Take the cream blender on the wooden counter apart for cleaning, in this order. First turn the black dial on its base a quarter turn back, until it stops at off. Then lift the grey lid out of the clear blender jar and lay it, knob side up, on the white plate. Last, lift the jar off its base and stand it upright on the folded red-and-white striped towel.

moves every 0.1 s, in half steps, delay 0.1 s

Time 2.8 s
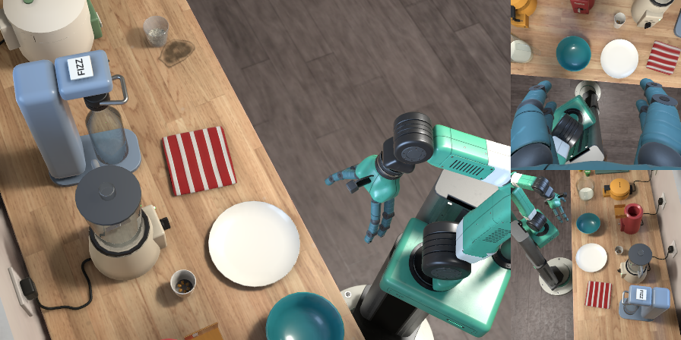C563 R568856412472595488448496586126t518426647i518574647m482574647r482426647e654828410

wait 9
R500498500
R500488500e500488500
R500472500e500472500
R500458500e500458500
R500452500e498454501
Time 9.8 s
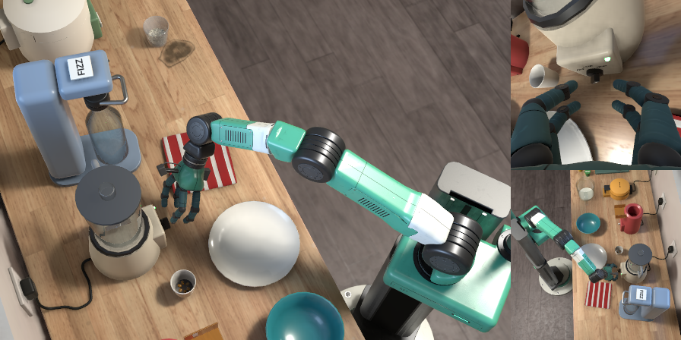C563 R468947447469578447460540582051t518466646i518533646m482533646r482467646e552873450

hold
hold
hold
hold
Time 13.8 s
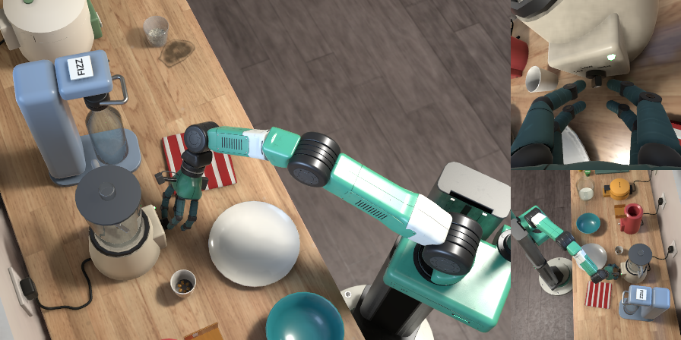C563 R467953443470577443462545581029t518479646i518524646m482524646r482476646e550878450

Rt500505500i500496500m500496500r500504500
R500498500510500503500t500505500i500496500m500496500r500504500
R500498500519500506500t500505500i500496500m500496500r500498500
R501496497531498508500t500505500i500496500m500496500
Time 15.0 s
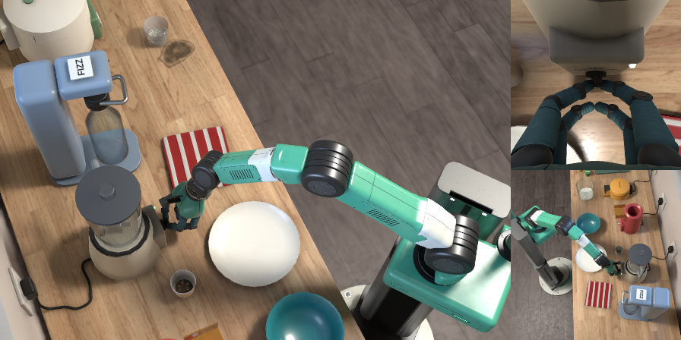C563 R466953443459591493458488590004t519491646i518512645m482503641r482492642e555856431

R501498497535502508500t500519490i500480491m500488494r500513494
R501498497533502507500
R501498497528502507500
R501498497525502505500
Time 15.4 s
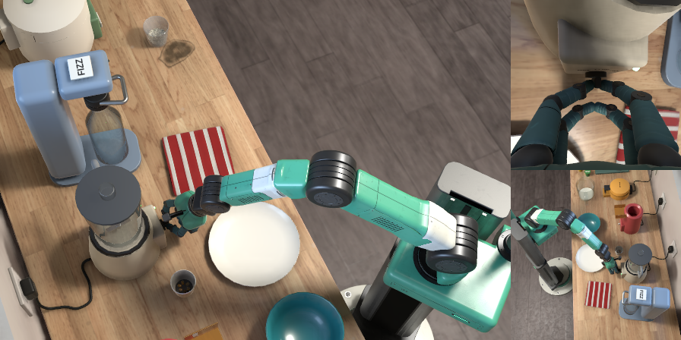C563 R466953443454588513460467585004t519492646i518512645m482503641r482492642e556854425

R501500497526502507500t500515493i500485494m500492497r500508497
R501500497526504507500t500516492i500483493m500491496r500510496
R501500497526504507500t500513494i500488496m500495498r500505498
R501500497528504507500t500516492i500482492m500491495r500510495
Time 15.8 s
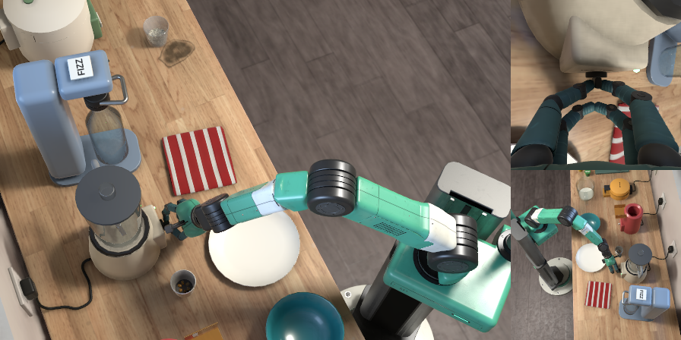C563 R467953443451582529463450578005t519492646i518512645m482503642r482492643e556853419

R501500497533504509500t500512495i500489496m500497499r500504499
R500502496538506511500
R500502496541508513500
R500502496539508513500t500512494r500504498
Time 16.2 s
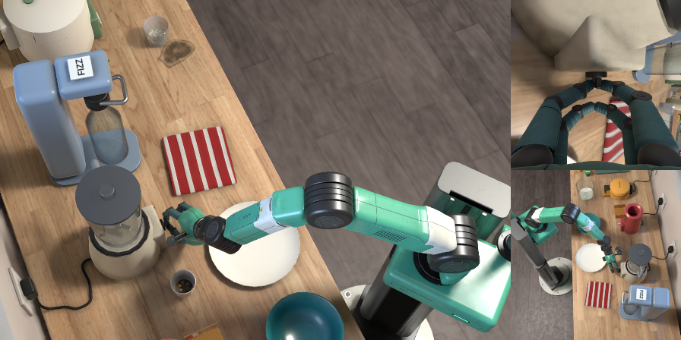C563 R467953442447570548468432566005t519492647i518512645m482504642r482491643e554855413

R500502496539506513500
R500502496536506512500
R501502497529506510500
R499500498520504508500
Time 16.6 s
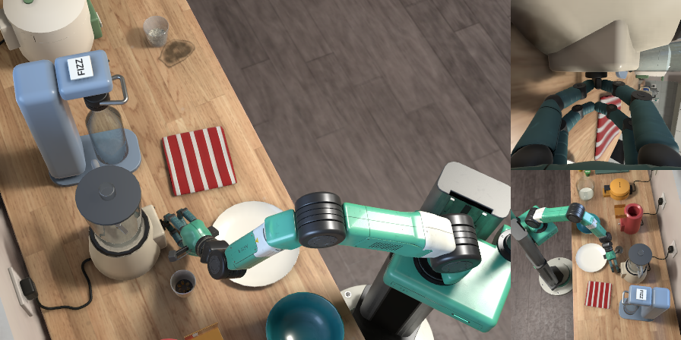C563 R467953442445550567478414546005t519492647i518512645m482504642r482491643e549863405

R500500500510502505500t500513493i500487495m500494497r500506497
R500498500t500514493
Rt500515492i500485494m500493496r500507496
R500498500t500516492i500484494m500492496r500509496
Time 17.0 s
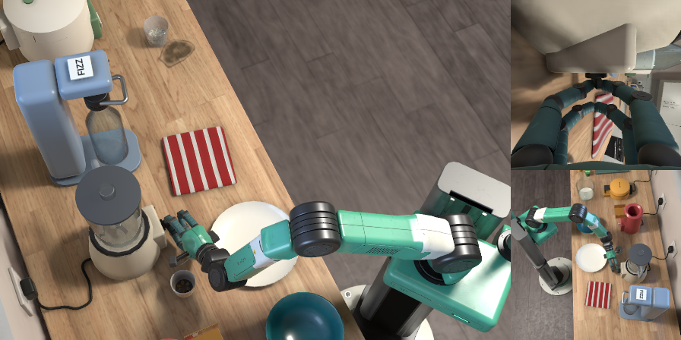C563 R467953442444542572482409538005t519492646i518512645m482503642r482492643e548866402

Rt500515493i500485494
Rt500506498i500494498m500497499r500504499
Rt500499500i500501500m500501500r500499500
Rt500497500i500503500m500503500r500497500
Rt500496499i500505500m500505500r500495500
Rm500504500r500499500
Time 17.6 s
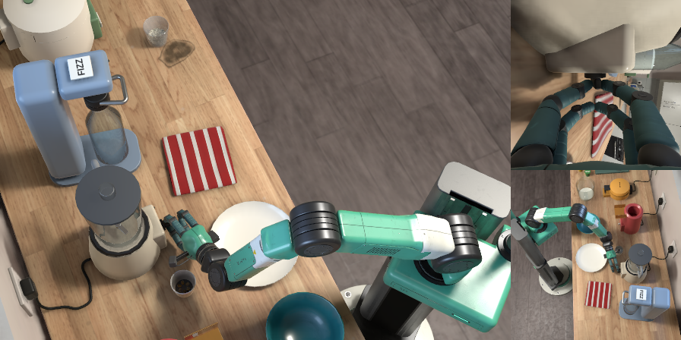C563 R467952442444541572482409538010t519488647i518514646m482505642r482490643e548866402

Ri500501500r500501500
Rt500496500m500504502r500500501
Rm500506503r500497502
R501500502495500498500i500500501m500507503r500495503
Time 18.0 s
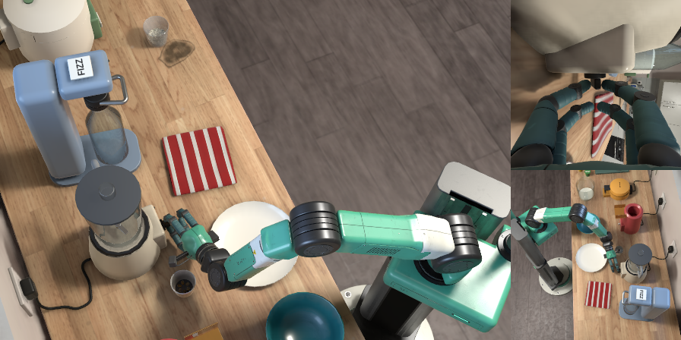C563 R467952442444541572482409538016t519484646i518516646m482511644r482488644e548866402

R503500501490500497500i500501501m500506502
R505498502485498495500m500504502r500497502
R508496504482496492500r500498501
R510492505475496490500
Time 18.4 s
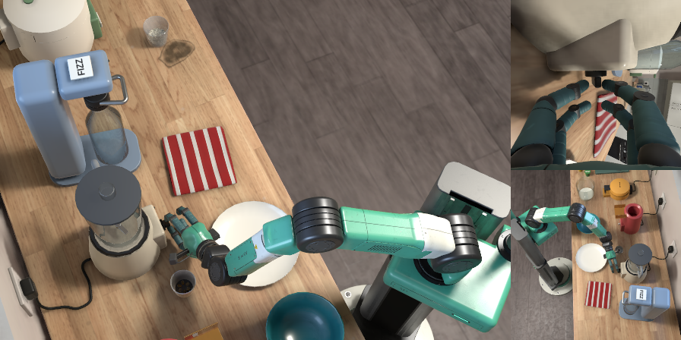C563 R467952442445548568479413545018t519483646i518517646m482516646r482484646e549864404

R514490503471496490500
R516478498466494489500
R517464494462494491500
R513434489461496498500
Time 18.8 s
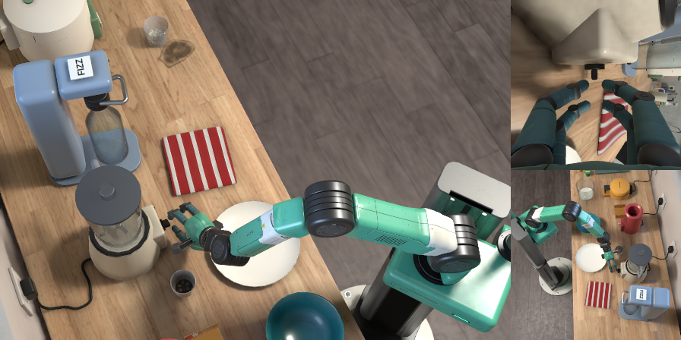C563 R471949441447567551471429564018t519483646i518517646m482517647r482483647e556852411

R506408487462500506500
R499388485466504513500
R497384486470506516500
R493384486472506517500
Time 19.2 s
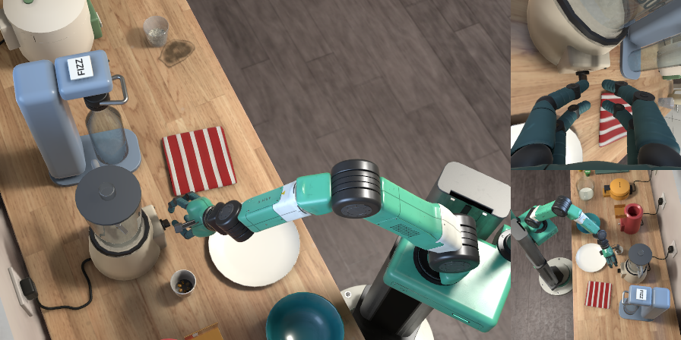C563 R471931439443574536475443578018t519483646i518517646m482517647r482483647e566841414

R491382486473506519500
R491384486473506519500
R491384486473506519500
R487386488473504521500
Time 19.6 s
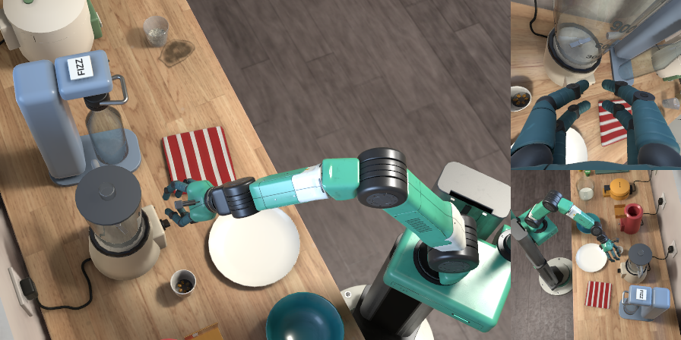C563 R469907435435572525485456589018t519483646i518517646m482517647r482483647e578831416

R482386487473504521500
R474386488472504521500
R467390487469502520500
R455396487469500520500
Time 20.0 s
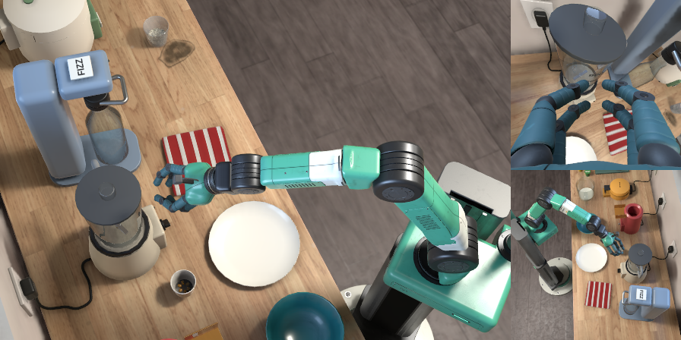C563 R464880432424564512494475597018t519483646i518517646m482517647r482483647e585826417

R443404489469498520500
R434420490471496519500
R428438490473494519500
R433470493480494514500
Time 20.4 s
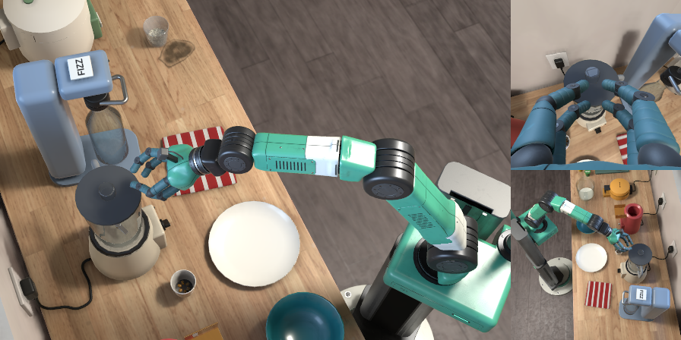C563 R453864430417556499494492600018t519483646i518517646m482517647r482483647e581829420

R440498493487496511500
R456516495
R471518496
R487512499
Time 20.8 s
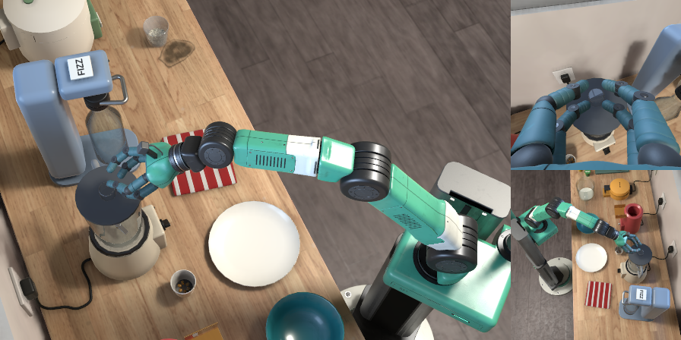C563 R441864429414551493492500600018t519483646i518517646m482517647r482483647e570838422

hold
R500502500
hold
hold
R496504500t500490500i500510500m500510500r500490500
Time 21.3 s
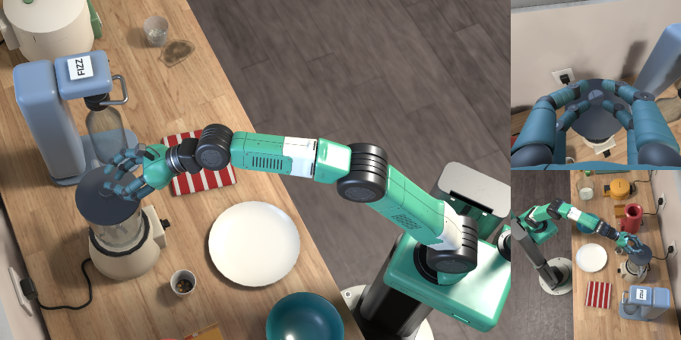C563 R441865429414550493492500600018t519483646i518517646m482517647r482483647e569838422

R492508501t500484500i500516500m500516500r500484500
R487514500
R485518499
R480520499
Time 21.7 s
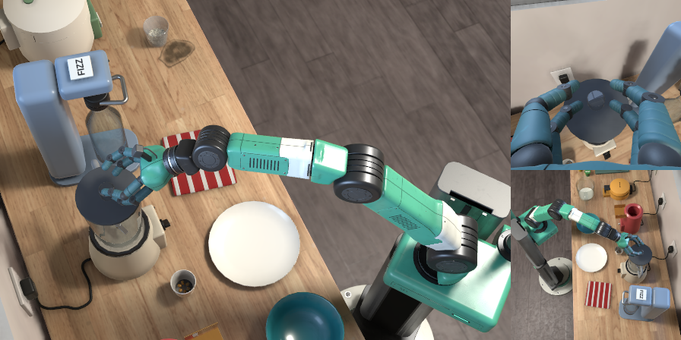C563 R439867429414550493492500600047t519468647i518530647m482531647r482470647e568840422

R480522499
R481524501498500501500
R483520500
R485516501
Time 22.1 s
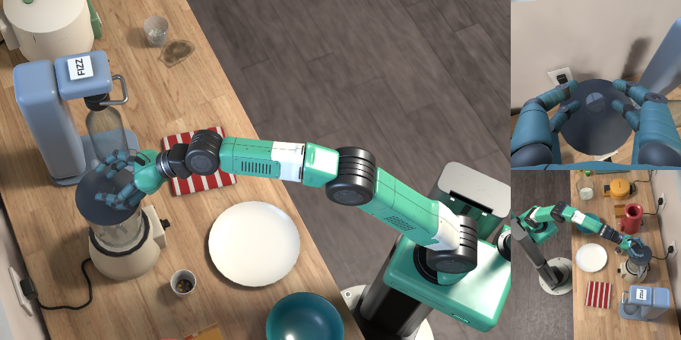C563 R435871429414550493492500600050t519467646i518533646m482533647r482467647e564843422

R489510500
R496506500
hold
hold
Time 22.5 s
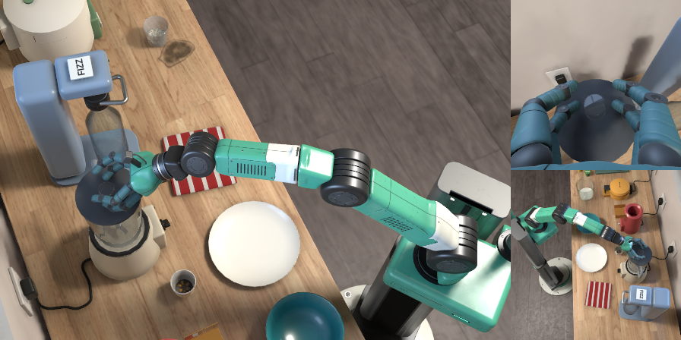C563 R433873429414550493492501600050t519467646i518533646m482533647r482467647e562845423

R500500500
hold
Rm500493501r500506501
Rm500487497r500513497
Rm500487497r500513497
Rm500487497r500513497
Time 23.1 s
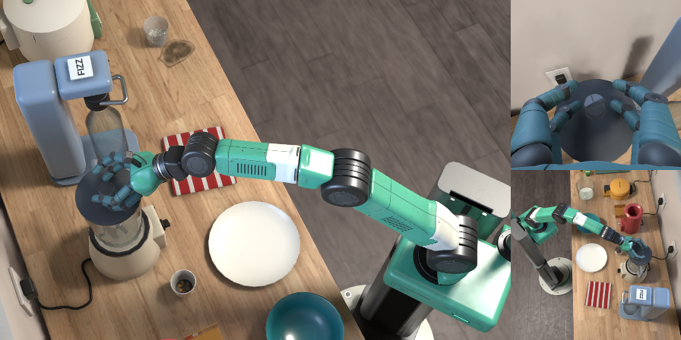C563 R433873429414550493492501600050t519467646i518533646m482528647r482472647e562845423

Rm500487496r500513496
hold
hold
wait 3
R500492500
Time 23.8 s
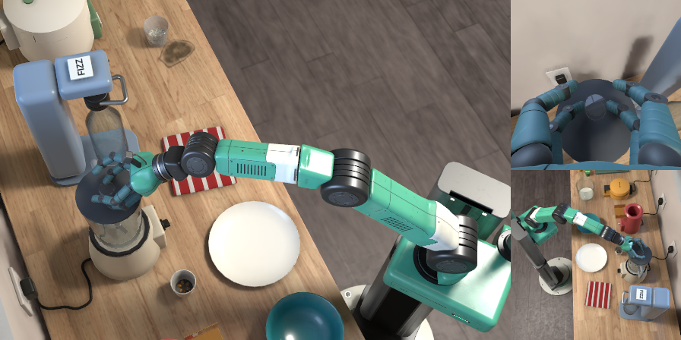C563 R433873428414550493492501600050t519467646i518533646m482522645r482476645e562846423

R500482500
R500470500
R504466500
R513464501500498500500
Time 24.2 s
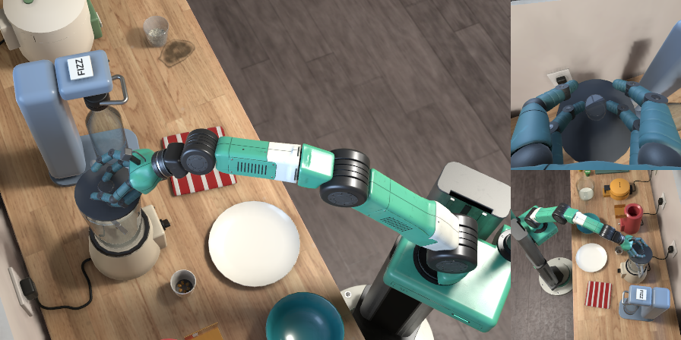C563 R433869429414550493492501600050t519467646i518533646m482522645r482477645e562846423

R525462504500496500500
R548468503500494500500
R570478506500492500500
R590488507500490500500
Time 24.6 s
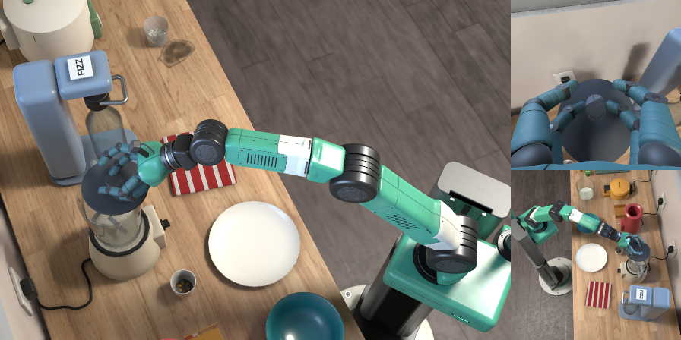C563 R440863429414550490489501599050t519467646i518533646m482522645r482477645e566841423

R602498509500490500500
R607510507500490500500
R607522507501490497500
R605536506501490497500
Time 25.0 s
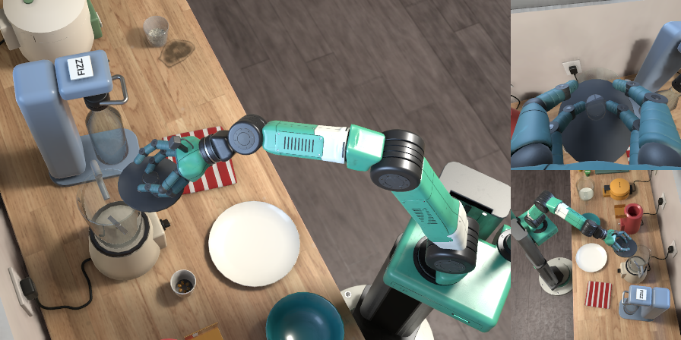C563 R461863430414549484482500598050t519467646i518533646m482522645r482477645e585827423

R598550504499490498500
R591566504499490498500
R584576503500492500500
R575582502502492499500
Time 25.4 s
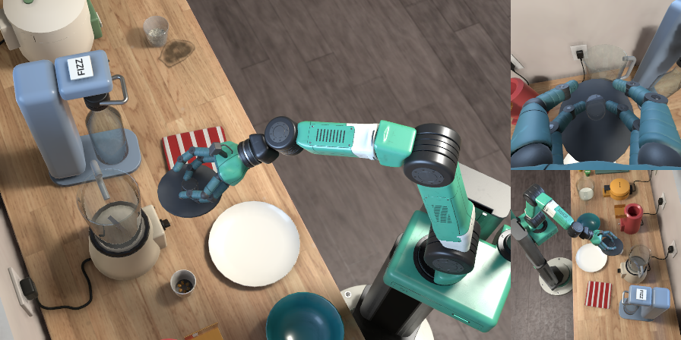C563 R480874431416550479476501597050t519467646i518533646m482521645r482478645e601820423

R570588500
R564592500501494497500
R562596500499494498500
R559596499
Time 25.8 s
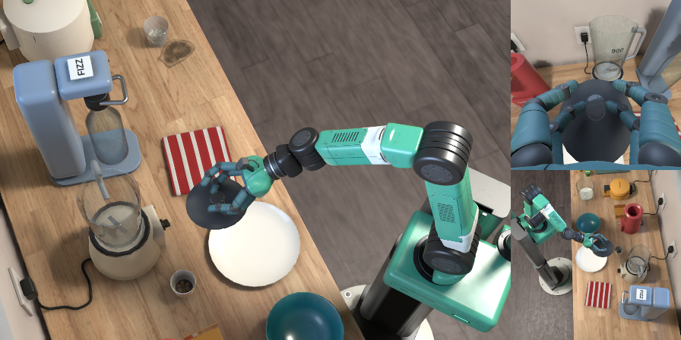C563 R495892431417550476472500596050t519467646i518533646m482521645r482478645e606818423

R558598500500496500500
R554596497
R552598498
R551598498501498497500
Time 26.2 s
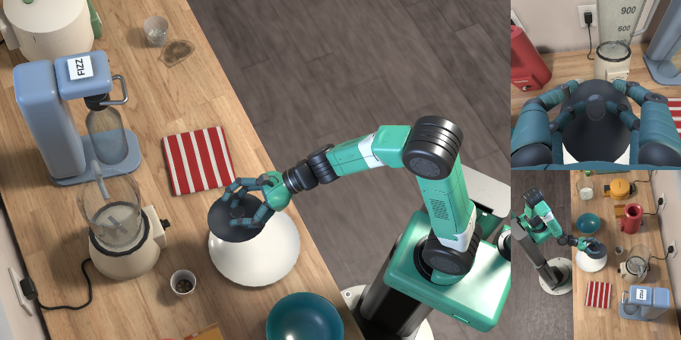C563 R507912431417549474470501595050t519467646i518533646m482521645r482478645e601820427

R548598497
R540594498
R529584498
R519572499
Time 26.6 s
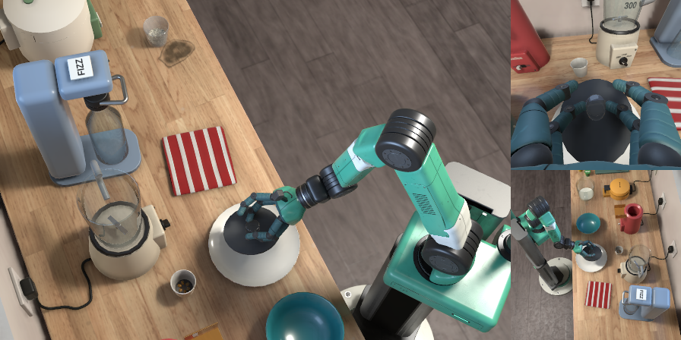C563 R516933430418550473469501595050t519467646i518533646m482521645r482478645e587829437

R513560500
R506544500503500501500
R504530500
R500514500
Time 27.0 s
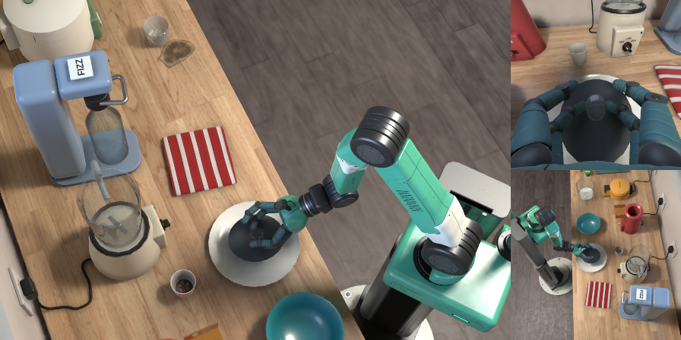C563 R518942430418550474469499595050t519467646i518533646m482521645r482478645e579835441

R500504500
hold
hold
R500502500
R500508500
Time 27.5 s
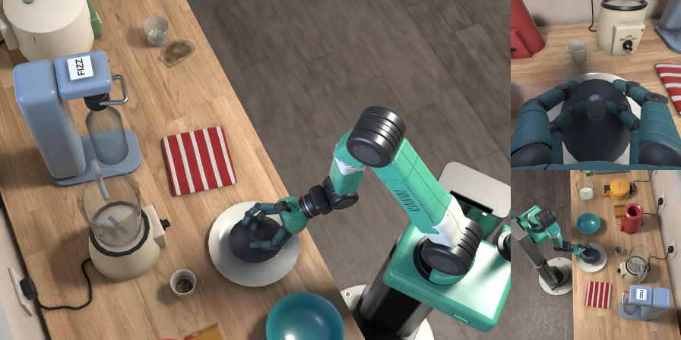C563 R518944430418550474469499595050t519467646i518533646m482521645r482478645e578837442

R500512500
R500512500
R500510500
R500510500
